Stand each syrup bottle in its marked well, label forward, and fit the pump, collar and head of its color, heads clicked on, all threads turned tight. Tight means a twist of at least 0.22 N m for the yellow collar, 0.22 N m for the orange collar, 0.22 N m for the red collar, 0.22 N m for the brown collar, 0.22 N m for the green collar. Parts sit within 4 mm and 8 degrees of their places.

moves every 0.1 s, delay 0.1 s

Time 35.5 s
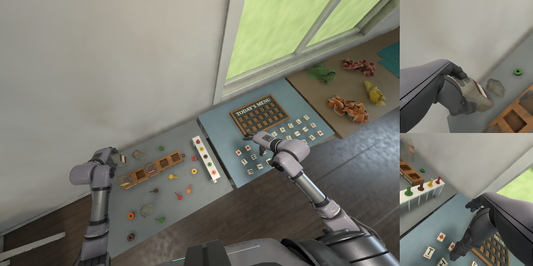C568 R571676301500600500440500580096t515488623i526605624m505606625r484606622l460602603e621628209 L390683286496600496519497402049t515486624i523423625m505423625r488458556l472461551e415645186

L560471504498528500500
L561471504499528500500
L561474504499529500500
L560488504499529500500
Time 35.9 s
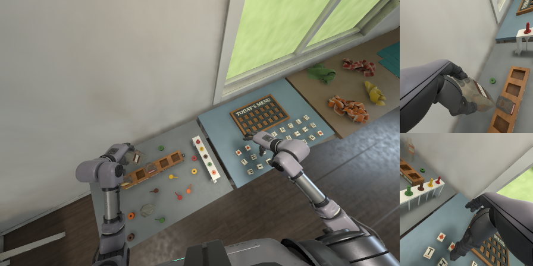C568 R571676301500600500440500580096t515488623i526605624m505606625r484606622l460602603e621628209 L415673287493600496480495402049t515486624i523423625m505423625r488458556l472461551e430651193

L558506504499529501500
L547531503499528501500
L533550502499528501500
L519560501499528501500
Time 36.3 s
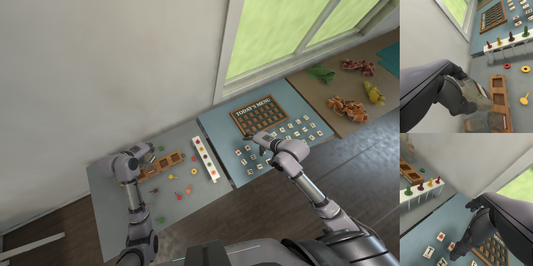C568 R571676301500600500440500580096t515488623i526605624m505606625r484606622l460602603e621628209 L434683288490599498443493418049t515486624i523423625m505423625r488458556l472461551e450654199

L512564500500528501500
L506563500501527501500
L503559500501525501500
L501545500501519501500
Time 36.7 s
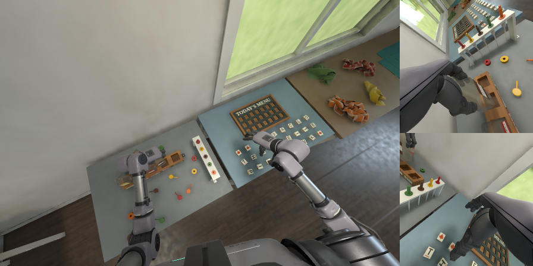C568 R571676301500600500440500580096t515488623i526605624m505606625r484606622l460602603e621628208 L437709288489599502416492446049t515486624i523423625m505423625r488458556l472461551e448654202

L501526500501511501500
L500510500500505501500
hold
hold
